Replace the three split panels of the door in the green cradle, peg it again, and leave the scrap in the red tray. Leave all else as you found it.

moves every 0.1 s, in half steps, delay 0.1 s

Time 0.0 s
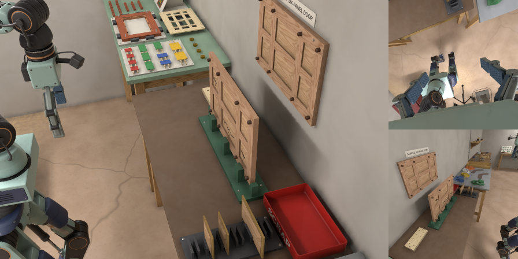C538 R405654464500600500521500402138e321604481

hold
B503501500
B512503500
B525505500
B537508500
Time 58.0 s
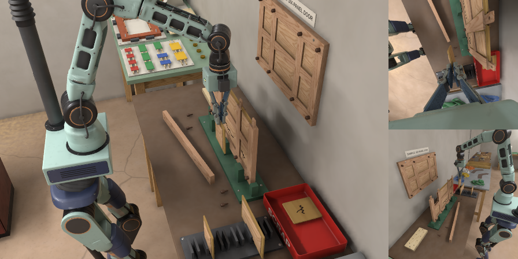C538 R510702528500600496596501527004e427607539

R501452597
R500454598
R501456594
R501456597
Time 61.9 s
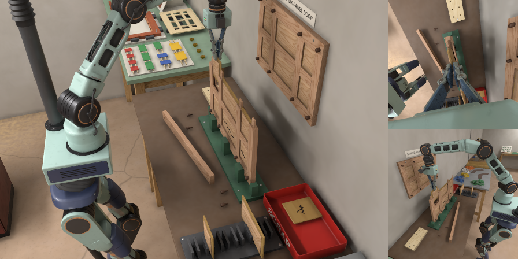C538 R512697620499600497596502528004e440625574

R500546500
R498532499500500500518e498506509
R500514500e496504507
R500504500
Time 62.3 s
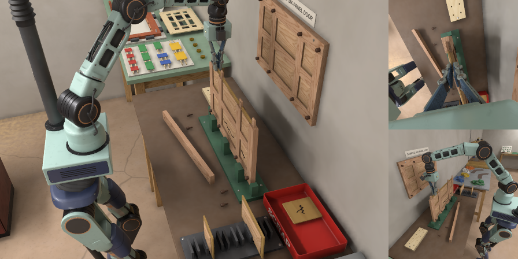C538 R513708620499600497596502527004e440626575

hold
hold
hold
hold
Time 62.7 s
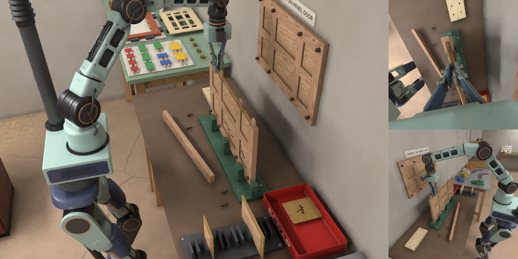C538 R513708620499600497596502528013e440627575

hold
hold
hold
R500482500
R501462496
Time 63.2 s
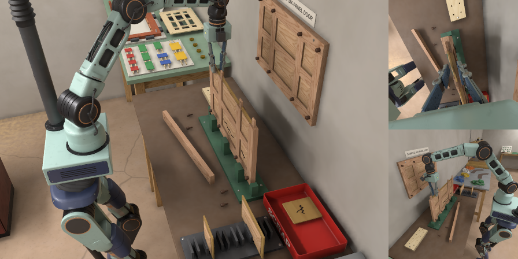C538 R512708620499600497596502528024e440627575

R505440481
R512430460
R519432436
R525444417
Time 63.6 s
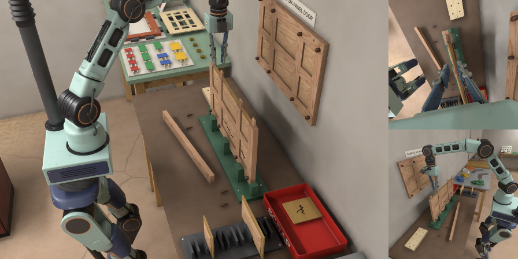C538 R514695614500600497596501528024e439624572

R525458407
R526470402
R529478402
R530486400498500499500
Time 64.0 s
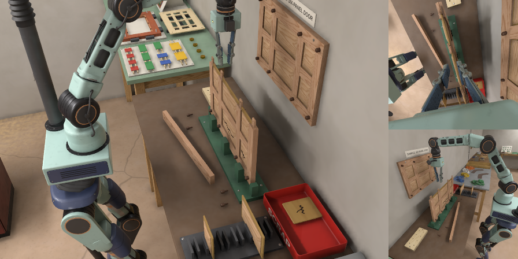C538 R519686593499600497596501528024e439619563

R529492399
R529496399501500498500e503490471
R529502399
R529510402
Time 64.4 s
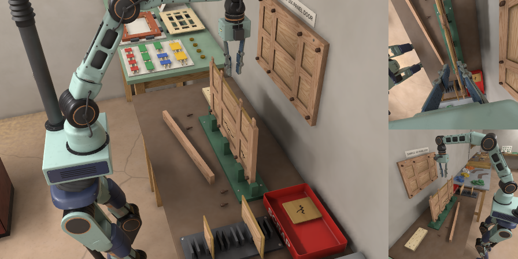C538 R525685571500600498596500528024e439616555

R530520400
R528530406
R524546414
R522560423
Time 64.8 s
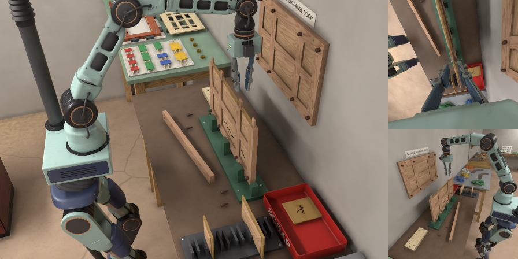C538 R531690550500600498596501528024e443617548

R516570446
R510566472
R503556490
R500538497
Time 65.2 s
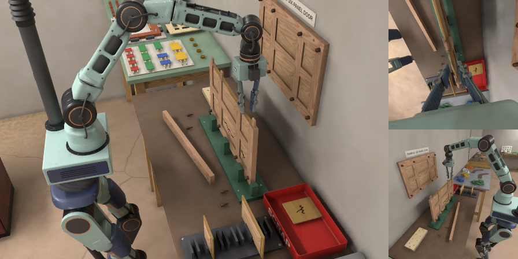C538 R534704540500600497596501528024e448619545

R500518500500500497500
hold
hold
R499500502500500500476
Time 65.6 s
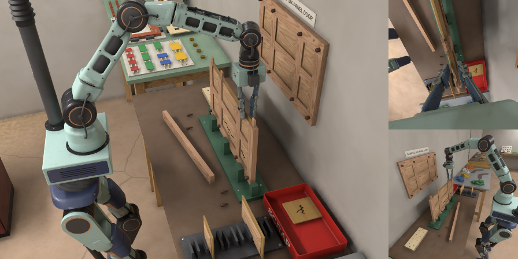C538 R534708540501600497596500528024e448619545

hold
R500500500
hold
hold
